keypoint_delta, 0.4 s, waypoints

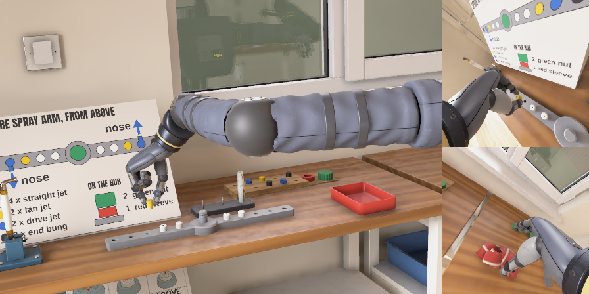R 660 262 1505, 0 100 0, -18 0 98, 96, tips 15 -12 123, 21 106 124, 4 106 125, -13 107 122, -28 104 102. L -178 423 1263, 0 100 0, 98 0 -22, 3, tips 15 -34 124, 16 -59 126, 6 -45 63, -10 -42 56, -22 -41 51. Base. Camera 1314, -1 24 97, 100 6 0

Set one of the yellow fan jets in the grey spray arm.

R500500500 L493522486496500502505500499t501489497i501512496m500501500r500501500l500500500 B500500500
